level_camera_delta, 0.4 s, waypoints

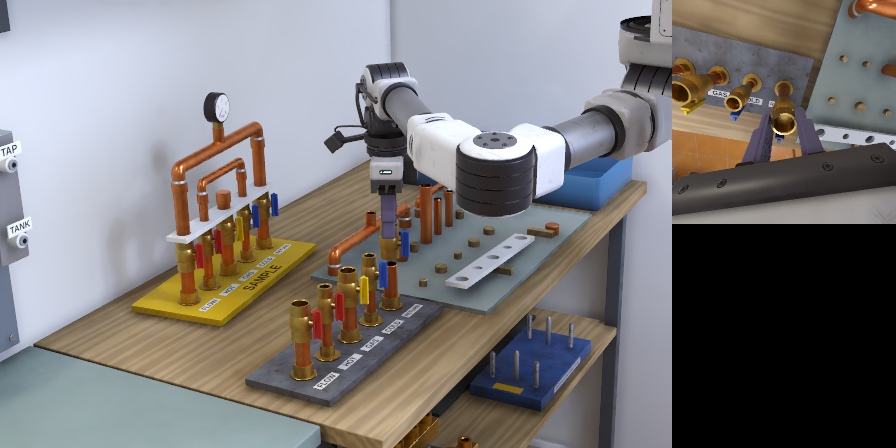R 60 606 1630, 0 100 0, 10 0 100, 28. Base. Camera 756, -1 34 94, 100 4 0

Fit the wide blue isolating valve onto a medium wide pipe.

R500515499500500500472
